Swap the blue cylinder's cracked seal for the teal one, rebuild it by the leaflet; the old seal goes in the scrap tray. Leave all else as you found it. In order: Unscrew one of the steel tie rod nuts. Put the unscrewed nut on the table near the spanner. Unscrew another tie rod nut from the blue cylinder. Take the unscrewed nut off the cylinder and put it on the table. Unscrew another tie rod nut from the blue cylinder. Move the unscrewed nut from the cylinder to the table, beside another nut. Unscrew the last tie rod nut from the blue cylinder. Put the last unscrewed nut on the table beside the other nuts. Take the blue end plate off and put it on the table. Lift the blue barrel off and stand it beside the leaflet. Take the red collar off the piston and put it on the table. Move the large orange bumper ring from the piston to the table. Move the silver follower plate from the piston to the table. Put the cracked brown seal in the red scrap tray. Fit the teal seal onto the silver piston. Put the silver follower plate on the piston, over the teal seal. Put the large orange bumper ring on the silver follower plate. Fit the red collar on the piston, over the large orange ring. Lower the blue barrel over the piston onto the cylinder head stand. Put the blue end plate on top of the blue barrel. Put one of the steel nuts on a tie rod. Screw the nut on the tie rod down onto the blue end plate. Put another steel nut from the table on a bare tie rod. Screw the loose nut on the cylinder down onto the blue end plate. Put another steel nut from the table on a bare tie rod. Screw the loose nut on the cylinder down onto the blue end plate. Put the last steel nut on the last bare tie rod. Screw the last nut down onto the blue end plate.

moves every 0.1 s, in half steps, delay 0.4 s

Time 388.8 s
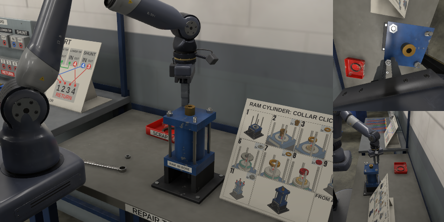C521 R515608540501600500473500404017e446507512

R498502500502606500500
R498502500502606500500
R498502500500606500500
R500502500500604502500
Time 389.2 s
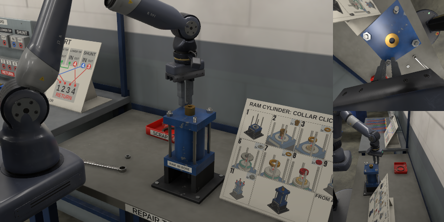C521 R515608540500600500413500451017e446507512

R500502500502606502500
R500502500500606500500
R500502500500606500500
R500502500500606500500
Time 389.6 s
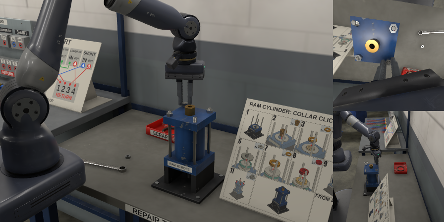C521 R515608540500600500404501527017e446507512

R500502500500608500500
R500502500500608500500
R500502500500604500500
R500502500500604500500
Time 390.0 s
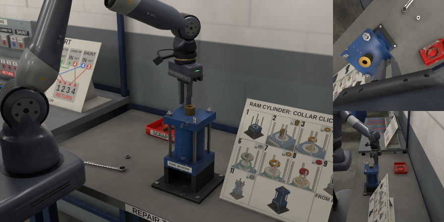C521 R514608540500600500451500587017e446507512

R500502498500606500500
R500502498500606500500
R500502498500608500500
R500502498500604500500
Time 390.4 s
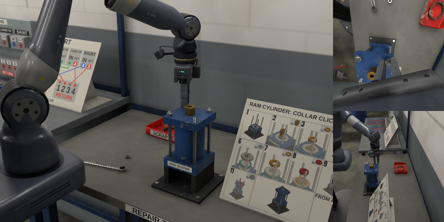C521 R514608540500600500529500596017e446507512

R500502498500604500500
R500502498500606500500
R500502498500606500500
R500502498500606500500
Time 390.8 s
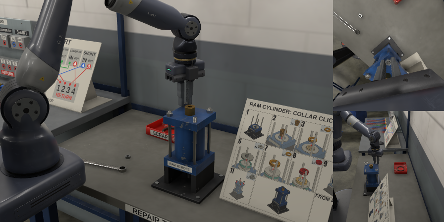C521 R514608540500600500589500546017e447507512

R500502498500604500500
R498502498500600500510
R498502498500562500508
hold
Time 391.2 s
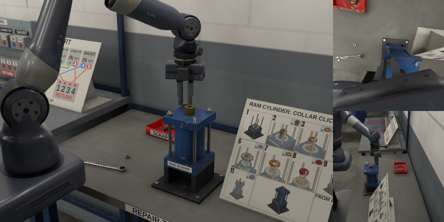C521 R515608540500600500595500470017e447507512

R500500500500504500500
R500500500500494500500
R500500498500454500500
R500498498500414500500
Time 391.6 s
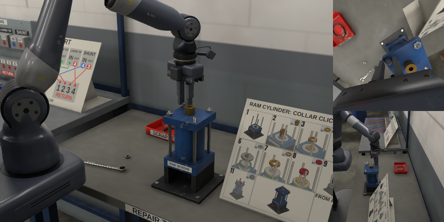C521 R514608540500600500564500423025e446507512

R500498498500396500500
R498498500500392500500
R498500500500392500500
R500500500500394498500
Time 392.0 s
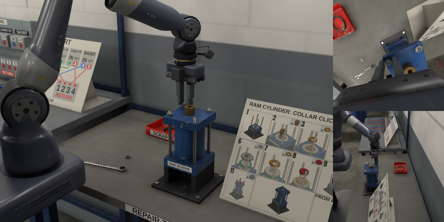C521 R515609540500600500579500439025e447507512

R500500498500394500500
R498498498500392500500
R500498498500392500500
R500498500500394500500
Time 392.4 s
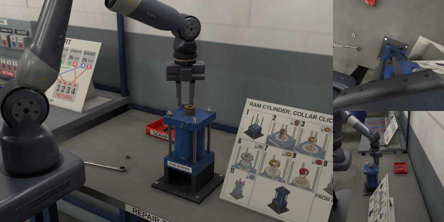C521 R515608540500600500599500514025e447507512

R500500500500392500500
R498500500500394500500
R498498498500392500500
R500498498500392500500
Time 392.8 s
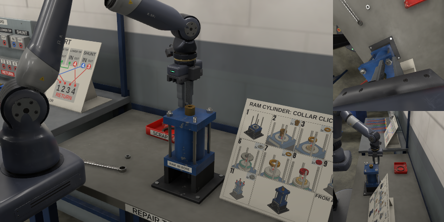C521 R515608540500600500558500582025e446507512

R500500498500392500500
R500500500500394500500
R498498500500394500500
R498498498500392500500
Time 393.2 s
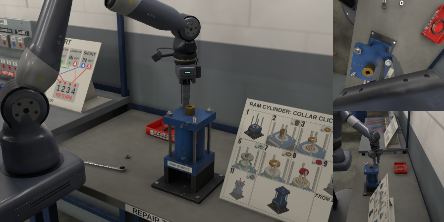C521 R515608540500600500481500598025e446507512

R498498498500394498500
R500500500500394498500
R500500500500392500500
R500500498500394500500
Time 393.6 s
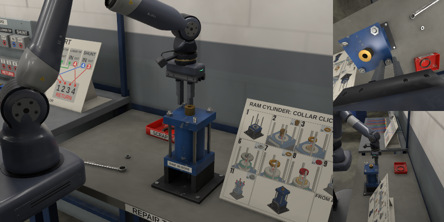C521 R515608540500600500416500554025e447507512

R500498498500394500500
R498498500500392500500
R498498500500392498500
R500500498500402498500
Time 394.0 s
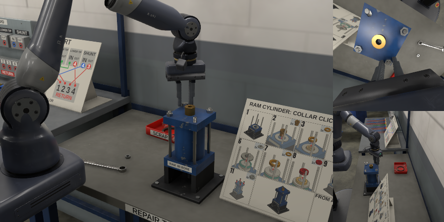C521 R515608540500600500403500477025e447507512

R500500498500440500500
R500500500500476500500
hold
hold
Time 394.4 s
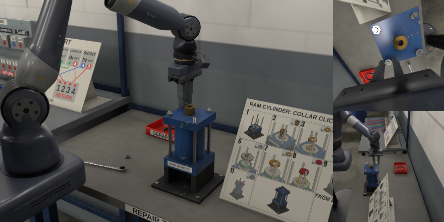C521 R514608540500600500448500414025e446507512

hold
R498498498500502500487
hold
R500498498500500500500
hold
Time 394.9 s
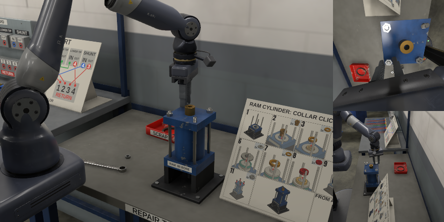C521 R515608540500600500465500406025e446507512

R500500498500524500500
R500500498500566500500
R500500498500596500500
R500500498500604500500
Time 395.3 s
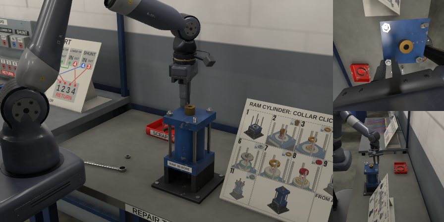C521 R515608540500600500465500406017e446507512

R500500498500608500500
R500500498500606500500
R500500498500606500500
R500500498500608502500
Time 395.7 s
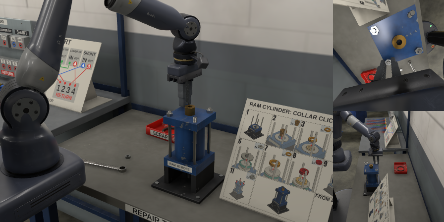C521 R515608540500600500429500429017e446507512

R500500498500606502500
R500500498500606500500
R498500498500608500500
R498500498500608500500
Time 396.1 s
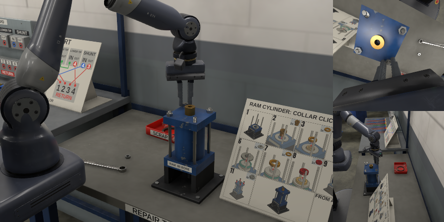C521 R515608540501600500400501502017e446507512

R498500498500608500500
R498500498500608500500
R498500498500606500500
R498500498500606500500
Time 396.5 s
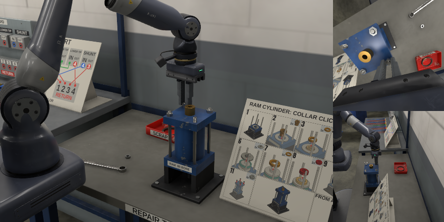C521 R515608540500600500432500573017e447507512

R498500500502606500500
R498500500502606500500
R498500500500608500500
R498500500500608500500
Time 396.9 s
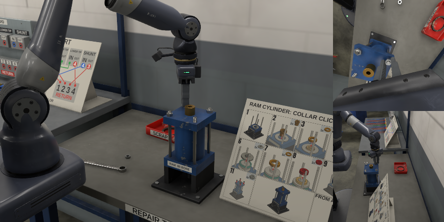C521 R515608540500600500506500600017e447507512

R500500500502608500500
R500500500502608500500
R500500500500606500500
R500500500500606500500
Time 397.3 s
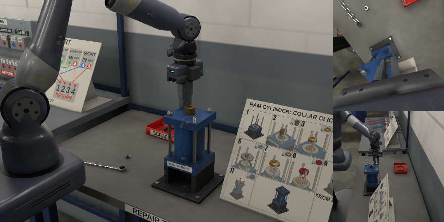C521 R515608540500600500576500565017e447507512

R500500500500608500500
R500500500500608500500
R500500500500582500510
R500500500500540500508
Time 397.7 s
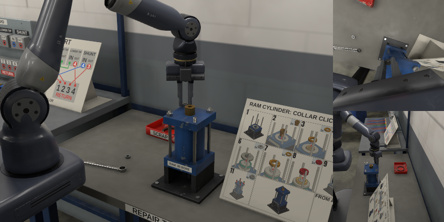C521 R515608540500600500599500490017e447507512

hold
hold
R498498498500474500500
R498498498500432500500
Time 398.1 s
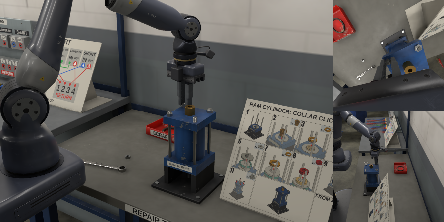C521 R515608540500600500567500426022e447507512

R500498498500402500500
R500500500500394500500
R500500500502394500500
R498500498502392500500
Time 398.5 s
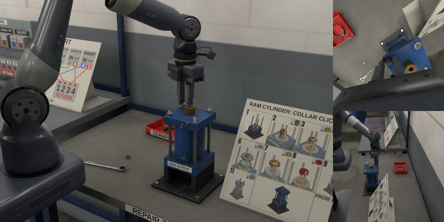C521 R515608540500600500568500427025e447507512

R498498498500392500500
R500498500500392500500
R500500500500394500500
R500500498500394500500
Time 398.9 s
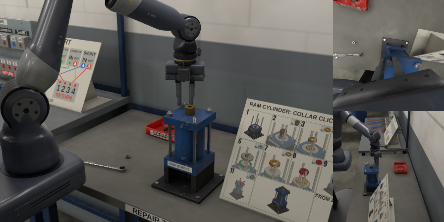C521 R515608540500600500600500495025e447507512

R498500498500392500500
R498498500500392500500
R500498500500394498500
R500498498500394498500
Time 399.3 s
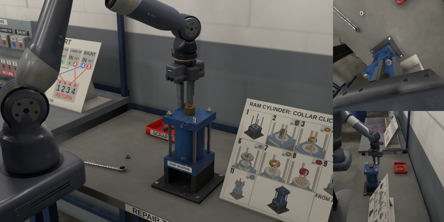C521 R515608540500600500573500568025e447507512

R498500498500394500500
R500500500500392500500
R500500500500392500500
R500498498500394500500
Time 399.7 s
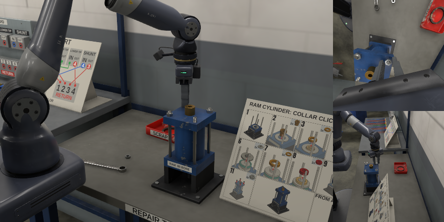C521 R515608540500600500501500600025e447507512

R498498498500394500500
R498500500498394500500
R498500500498392500500
R500500500500394500500
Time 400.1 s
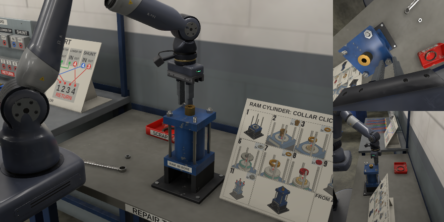C521 R515608540500600500428500570025e447507512

R500498498502392500500
R500498498500392500500
R500500498500394498500
R498500500500394498500
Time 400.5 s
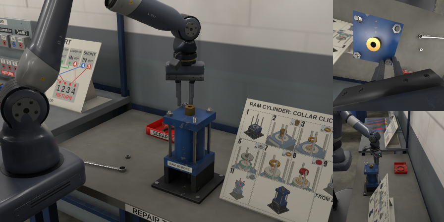C521 R514608540500600500400500498025e447507512

R498498498500416500500
R500498500500460500500
hold
hold
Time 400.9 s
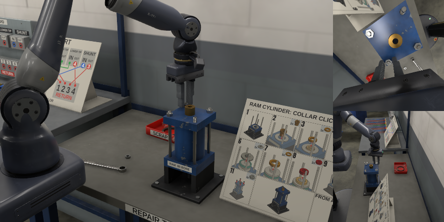C521 R515608540500600500433500426025e447507512

hold
hold
R498500498500500500488
hold
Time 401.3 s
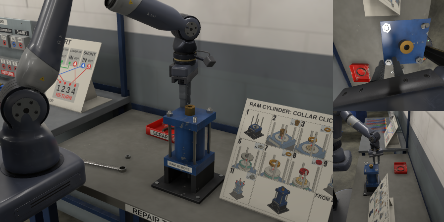C521 R515608540500600500465500406025e447507512

hold
hold
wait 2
R500498498500524500495
R500498498500568500500
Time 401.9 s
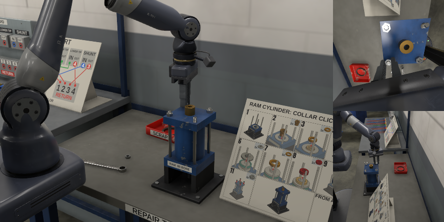C521 R515608540500600500465500406017e447507512

R500498498500598500500
R500498498500604500500
R500498498500604500500
R500498498500608500500
R500498498500608500500
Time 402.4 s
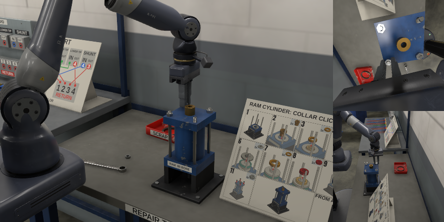C521 R515608540500600500444500417017e447507512

R500498498500606500500
R500498498500606500500
R500498498500608500500
R498498498500606500500
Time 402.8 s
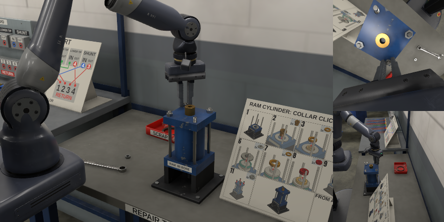C521 R515609540500600500402500482017e447507512

R498498498500606500500
R498498498500608500500
R498498498500608500500
R498498498500606500500
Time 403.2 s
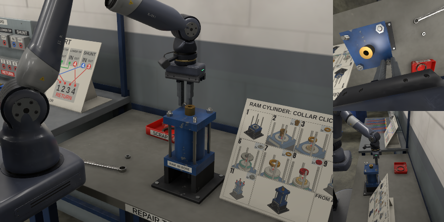C521 R515609540500600500419500559017e447507512

R498498498502606500500
R498498500502608500500
R498498500500608500500
R498498500500606500500
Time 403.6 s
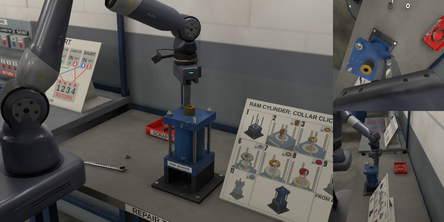C521 R515609540500600500486500599017e447507512

R498498500500606500500
R500498500500606500500
R500500500500606500500
R500500500502608500500
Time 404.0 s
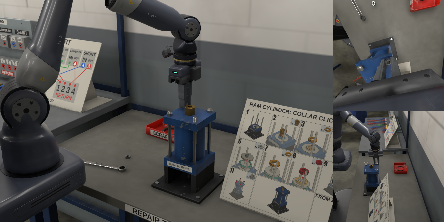C521 R515609540500600500562500578017e447507512

R500500500502608500500
R500500500500606500500
R500500500500606500500
R500498500500584500510
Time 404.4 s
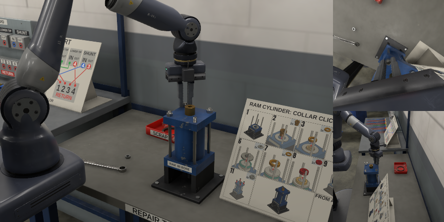C521 R515609540500600500599500510017e447507512

R500498500500540500508
hold
R498500498
R498500498500474500500
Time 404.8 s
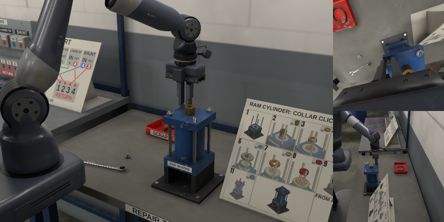C521 R515609540500600500576500435017e447507512

R500500498500432500500
R500500500500404500500
R498500500500394500500
R498498498500394500500
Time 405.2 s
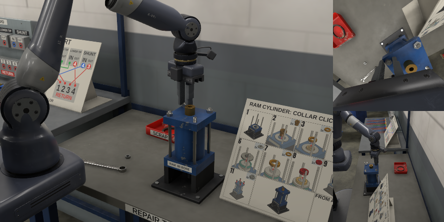C521 R515609540500600500563500423025e447507512

R500498498500392500500
R500498498500394500500
R500500500500394500500
R498500500500392500500
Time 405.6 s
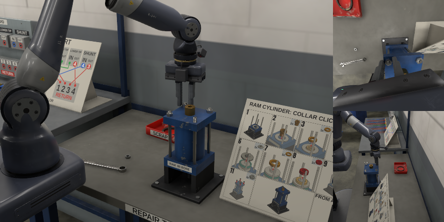C521 R515609540500600500597500474025e447508512

R498500500500392500500
R500498498500394500500
R500498498500392500500
R500498498500394500500
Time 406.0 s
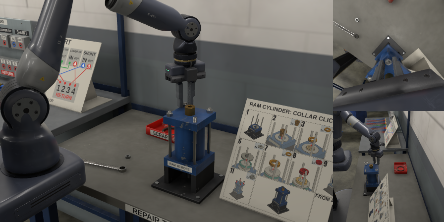C521 R515609540500600500585500552025e447507512

R498500500500394500500
R498500500500394500500
R500500500500394500500
R500498498500394500500
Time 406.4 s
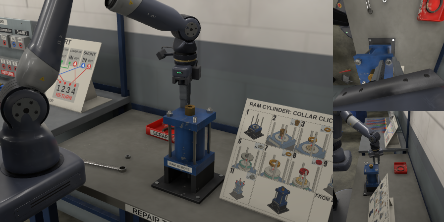C521 R515609540500600500521500598025e447507512

R500498498500394500500
R498500498500394500500
R500500500500392500500
R500500500500394500500
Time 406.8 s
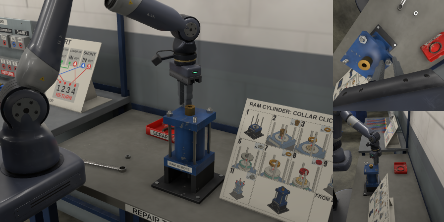C521 R515609540500600500444500583025e447507512

R500498500500392500500
R498498498500394498500
R498500498500394498500
R498500498500392500500
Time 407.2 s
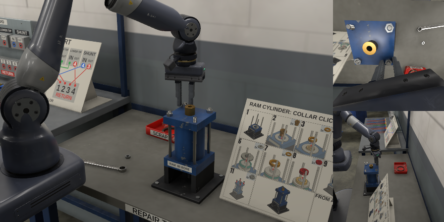C521 R515609540500600500402500518025e447507512

R500500500500392500500
R500498500500416500500
R500498500500460500500
hold
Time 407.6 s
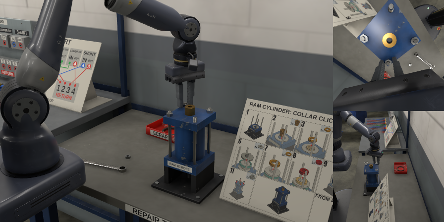C521 R514609540500600500425500434025e447507512

hold
hold
hold
R498500498500500500488
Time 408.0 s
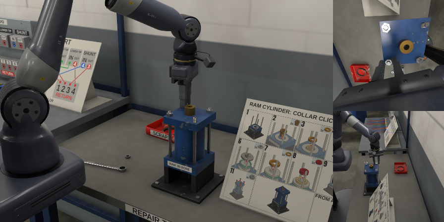C521 R515609540500600500465500406025e447507512

hold
hold
hold
R500498498500524500500
R500498498500568500495
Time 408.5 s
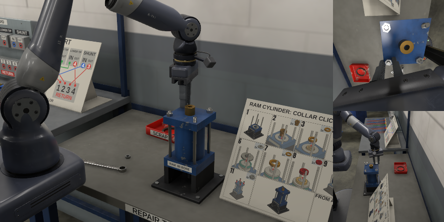C521 R515609540500600500465500406018e447507512

R500498498500596500500
R500498498500604500500
R500498498500606500500
R500498498500606500500
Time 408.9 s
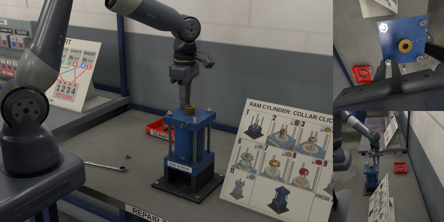C521 R515609540500600500452500412017e447507512

R500498498500606500500
R500498498500608500500
R500498498500608500500
R500498498500606500500
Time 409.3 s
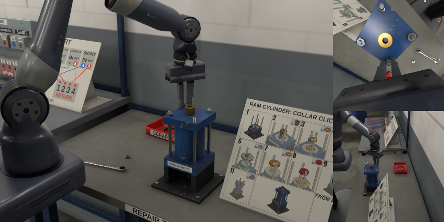C521 R515609540500600500404500472017e447507512

R498498498500608500500
R498498498500606500500
R498498498500606500500
R498498498500606500500
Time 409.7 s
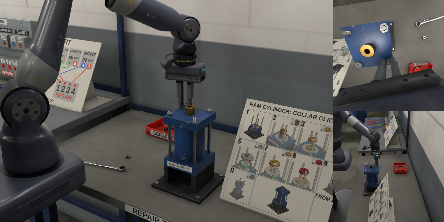C521 R515609540500600500413500550017e447507512

R498498498502608500500
R498498498502606500500
R498498498502606502500
R498498500500608502500
